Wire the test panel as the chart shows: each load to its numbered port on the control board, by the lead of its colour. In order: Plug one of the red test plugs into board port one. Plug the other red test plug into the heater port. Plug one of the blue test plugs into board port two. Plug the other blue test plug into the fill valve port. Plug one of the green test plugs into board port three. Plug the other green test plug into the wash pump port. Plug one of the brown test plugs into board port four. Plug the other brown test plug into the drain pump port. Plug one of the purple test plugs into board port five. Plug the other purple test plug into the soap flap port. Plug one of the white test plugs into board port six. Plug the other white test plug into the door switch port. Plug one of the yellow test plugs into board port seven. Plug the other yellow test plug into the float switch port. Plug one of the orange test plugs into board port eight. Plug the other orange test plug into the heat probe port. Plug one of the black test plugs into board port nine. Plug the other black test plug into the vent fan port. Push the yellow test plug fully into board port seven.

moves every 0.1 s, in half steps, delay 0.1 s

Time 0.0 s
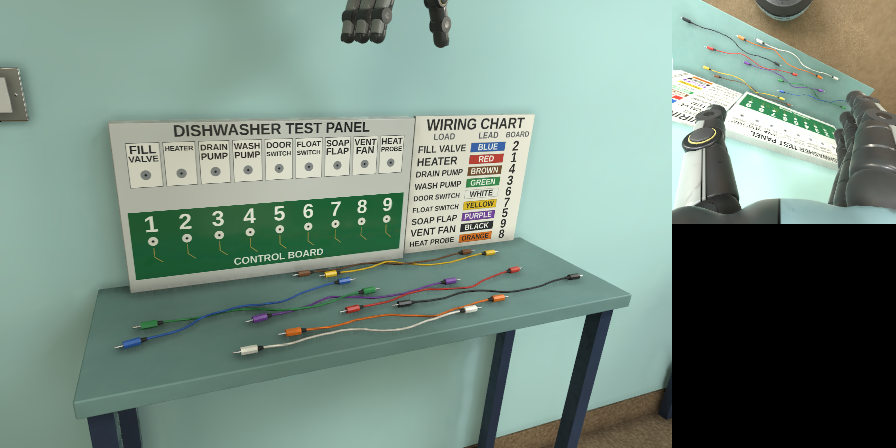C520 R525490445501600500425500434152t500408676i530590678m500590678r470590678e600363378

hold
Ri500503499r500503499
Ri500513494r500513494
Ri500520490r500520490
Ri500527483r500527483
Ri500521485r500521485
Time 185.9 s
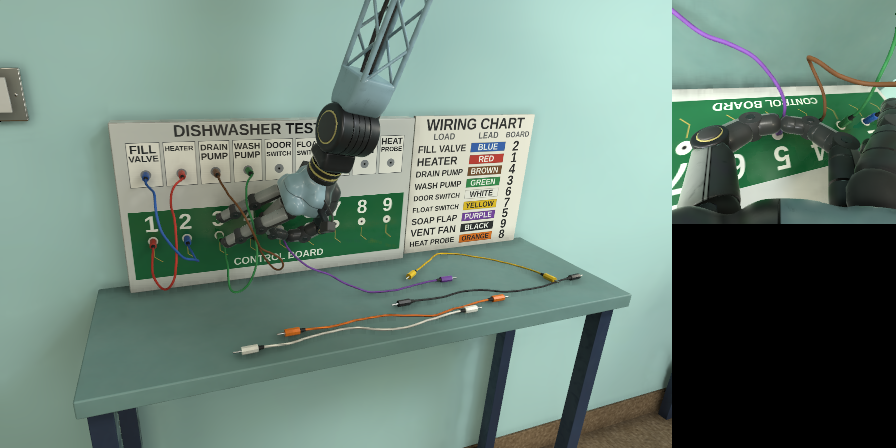C520 R475587467458584533415476453000t500484657i530624658m500505657r470624658e548424422

R493500523t500505498i500499501m500496499r500499501
R494498528t500511495i500493506m500487493r500496504
R492498529t500517491m500479486r500493506
R492498529i500492506m500479486r500492507
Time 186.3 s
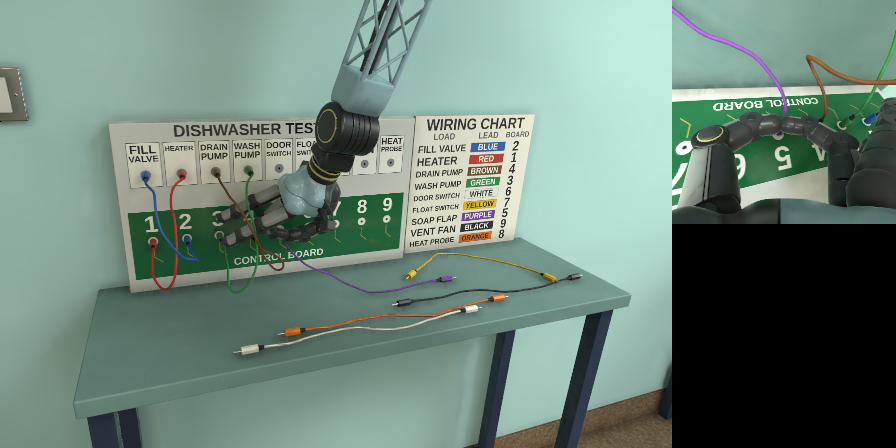C520 R475587468458585533415476453000t500487655i530619662m500504656r470621661e548424422

Ri500492506r500492506
R495506508t500512494i500492506m500482489r500492506
Rt500510496i500492505m500485492
Rt500508497i500493504m500488494r500501499
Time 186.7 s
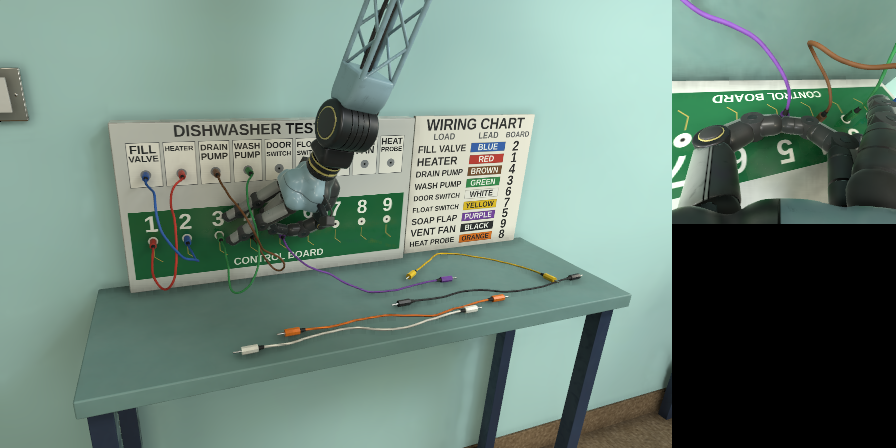C520 R474586470458584533415476453000t500487656i530609669m500504656r470609670e549423423

R498504504t500506498i500497502m500491496r500504497
R498496501t500505499i500498501m500493498r500505496
R497494499t500503499i500502499m500497499
R499492498t500497500i500510493m500506501r500512491
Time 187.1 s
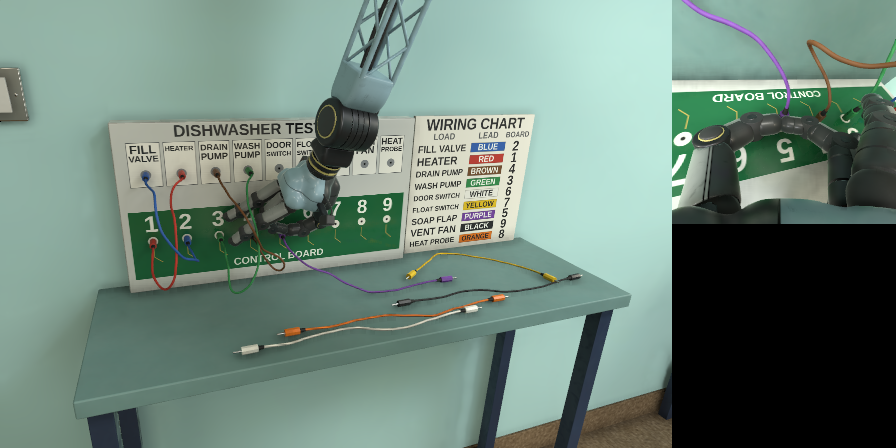C520 R474585470458584533415476453000t500486657i530606671m500504658r470608670e549423422

R501496494t500492501i500516489m500514502
R501498490t500491502i500515489m500515502
R503506486t500493500i500510492r500505496
R503512486r500505496
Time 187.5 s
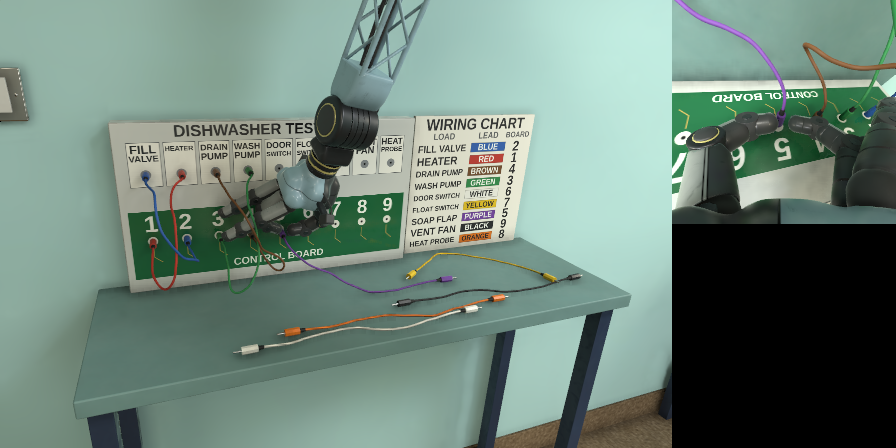C520 R474585468458584533415476453017t500478658i530623659m500519660r470619662e548422421

R504518488r500505495
R502516492r500505496
R501510494t500500501r500505496e504508510
Rr500504496e505504508
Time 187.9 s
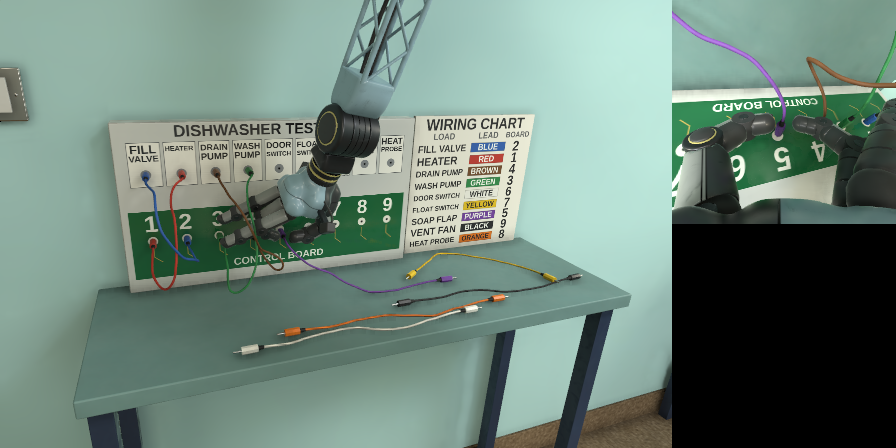C520 R475588466458584533415476453021t500477657i530625657m500521660r470624658e548424422

Rr500501499
Rr500502498
Rt500501500m500499500r500502498
R502502499t500504500m500496500
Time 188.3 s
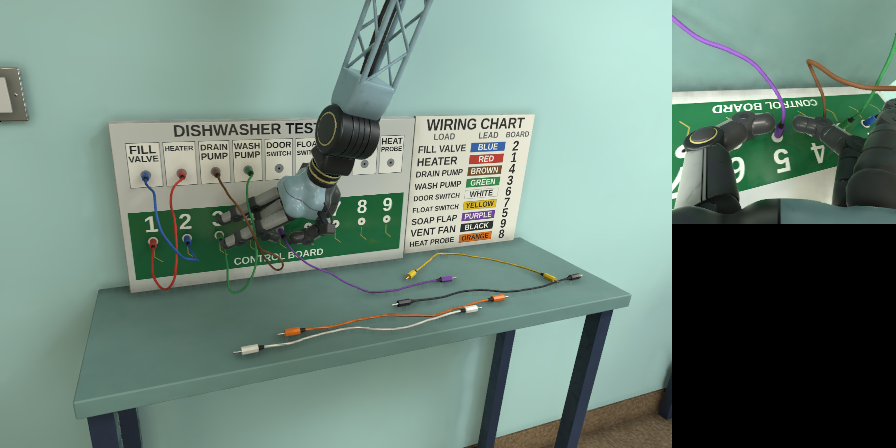C520 R475588466458584533415476453020t500477658i530625657m500521660r470623659e548424423

R503506498t500505500m500495500
Rt500505500m500495500
Rt500504500m500495500
R500500500t500504500m500495500
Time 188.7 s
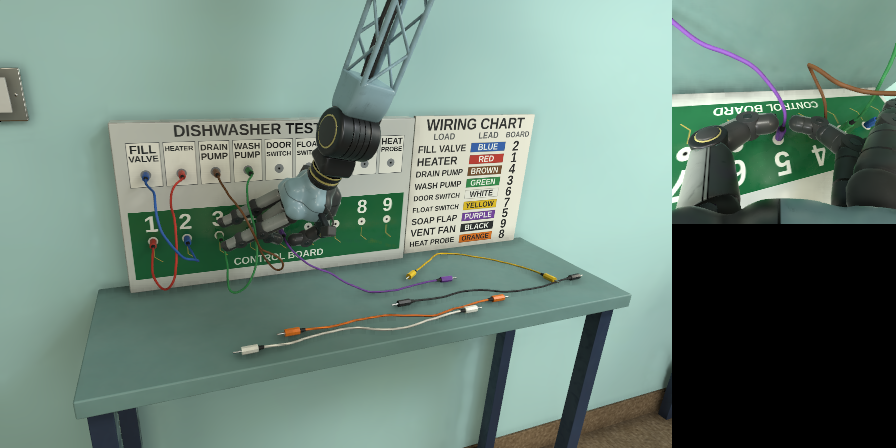C520 R475589466458584533415476453009t500482658i530625657m500515660r470622660e548425423

Rt500504500m500495500
Rt500504500m500495500
Rt500504500m500495500
Rt500505499m500494499
